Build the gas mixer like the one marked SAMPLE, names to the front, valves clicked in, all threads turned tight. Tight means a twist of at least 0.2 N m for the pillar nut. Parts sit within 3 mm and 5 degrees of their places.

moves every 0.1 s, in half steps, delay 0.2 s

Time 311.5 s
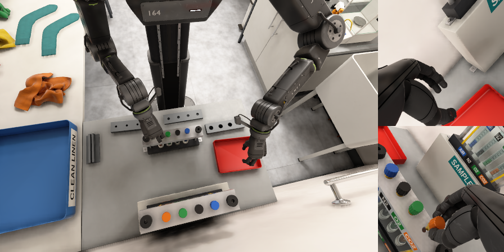C569 R482664300500600500554501416013t513526604i520552605m505551605r491536547l482535543e424636377 L567665283500600500496500600034t513484604i520437606m506437605r491466555l482467550e609596364

hold
Ri499494498m499493497
R498498502498500500500
R498500502
R496502503498500498500
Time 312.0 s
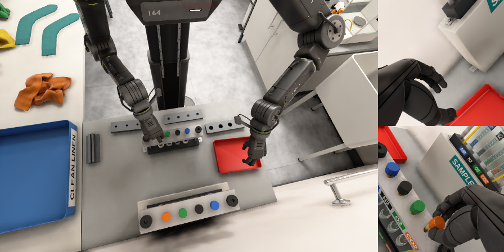C569 R482665300500600501554501416014t513525604i520552605m505552605r491536547l482535543e424636377 L567665283500600500496500600034t513484604i520437606m506437605r491466555l482467550e609596363

R496506503
R496510501
R498512502500500498500
R498514502
R498514502
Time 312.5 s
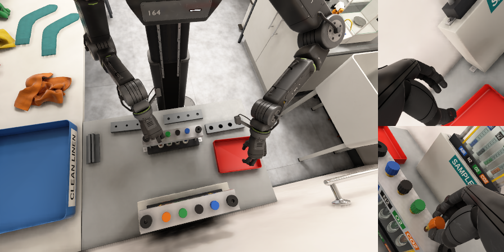C569 R482666300500600499554499416014t513525604i520552605m505551605r491536547l482535543e424636378 L567665283500600500496500600034t513484604i520437606m506437605r491466555l482467550e609596363

hold
Rt502514495i499494498m500493497
Rt502516495i499493498m500492497
Rt502518493i499492497m500492496
hold
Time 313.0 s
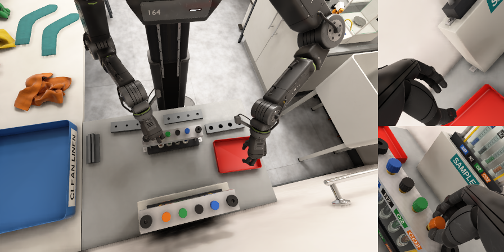C569 R482668300501600499554499416013t513525604i520552605m505551605r491536547l482535543e424635378 L567665283500600500496500600034t513484604i520437606m506437605r491466555l482467550e609596363

hold
R498508502t502521492i498491497m500490496
R498510502t503526489i498488495m500488494
R498516502m500487494
R498522502t503526489
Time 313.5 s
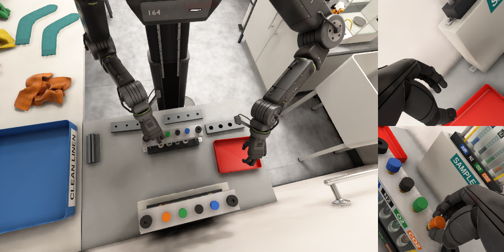C569 R482668300501600499554499416013t513526604i520552605m505551604r491536547l482535543e424635378 L567665283500600500496500600034t513484604i520437606m506437605r491466555l482467550e609596363

R498524500i498488496
R498526502
R498528502
R498530502
R498524502
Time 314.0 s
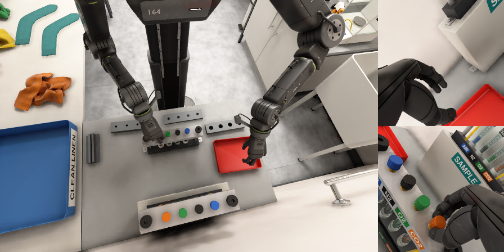C569 R482670300501600499554498416012t513526604i520551605m506551604r491536547l482535543e424635378 L567665283500600500496500600034t513484604i520437606m506437605r491466555l482467550e609596363

R498520502
R498510502
R498498502
R498496502
hold
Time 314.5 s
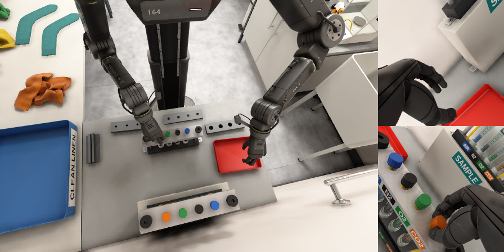C569 R482671300501600499554498416012t513526604i520551604m506550604r491536547l482535543e424635378 L567665283500600500496500600034t513484604i520437606m506437605r491466555l482467550e609596363

hold
R499500504
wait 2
R499498504t501514496i499494498m499493498
R498496502t500499500i500499500m500499500
R498494502i500501500m500501500
R498488502t500499500i500501500
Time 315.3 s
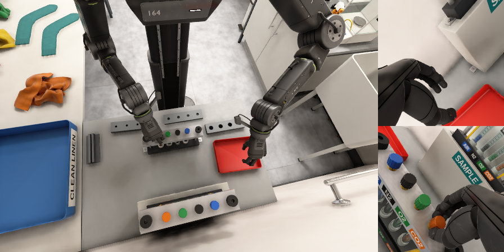C569 R481670300501600499554499416013t513526604i520551605m506551604r491536547l482535543e423635379 L567665283500600500496500600034t513484604i520437606m506437605r491466555l482467550e609596363

R498474502t500499500i500502500m500502500
R494458501500502500500t500498500i500502500m500502500
R474450488500504500500t500494500i499506500m500507500r500500501l500500502
R448452473500508500500t500495500m499506500r500498505l500499503
R419470453500510500500t500497500l501498505
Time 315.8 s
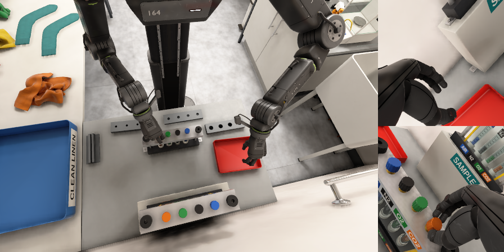C569 R481667300501600499554499416019t513523604i521554605m507554605r491536547l482535543e423635378 L567665283500600500496500600034t513484604i520437606m506437605r491466555l482467550e609596364

R397490442500512502500r500499503l500499503
R384506434500512502500r500500502l500500503
R379512432500514502500r500500502l500500502
R384514434500514500500
R390512437498512500500r500500502
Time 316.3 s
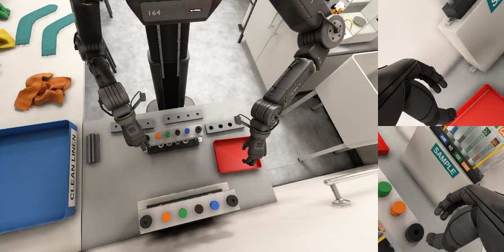C569 R466662291500600500548500412029t513518604i520560605m506560605r491534552l482533547e416633373 L567665283500600500496500600034t513484604i520437606m506437605r491466555l482467550e609596363

R403510445498510500500r500500502l501500501
R417508453498510502500
R432506465
R450504473500506502500
R467502484
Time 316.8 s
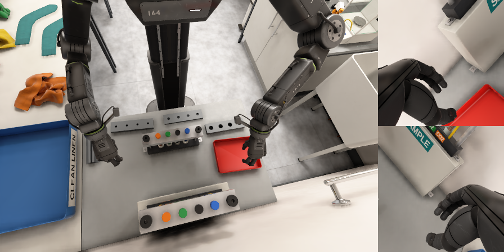C569 R445664278500600500541500409029t513518604i520560605m506560605r492534555l482533550e406629368 L567665283500600500496500600034t513484604i520437606m506437605r491466555l482467550e609596364

hold
hold
hold
hold
hold
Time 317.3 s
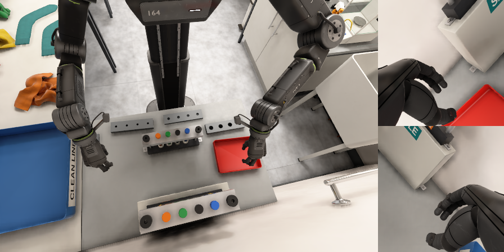C569 R438665275500600500539500408029t513518604i520560605m506560605r492534556l482533550e404628366 L567665283500600500496500600034t513484604i520437606m506437605r491466555l482467550e609596364

hold
hold
hold
hold
hold
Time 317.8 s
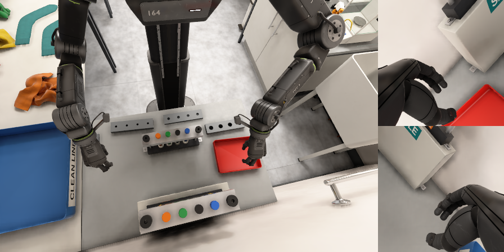C569 R438665275500600500538500408029t513518604i520560605m506560605r492534556l482533550e404628366 L567665283500600500496500600034t513484604i520437606m506437605r491466555l482467550e609596364

hold
hold
hold
hold
hold
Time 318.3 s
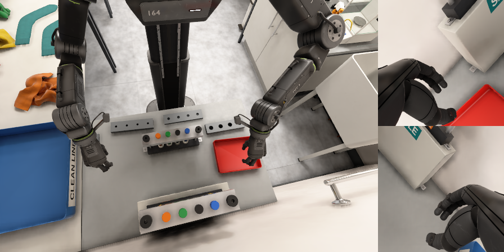C569 R438665275500600500538500408029t513518604i520560605m506560605r492534556l482533550e404628366 L567665283500600500496500600034t513484604i520437606m506437605r491466555l482467550e609596364

done
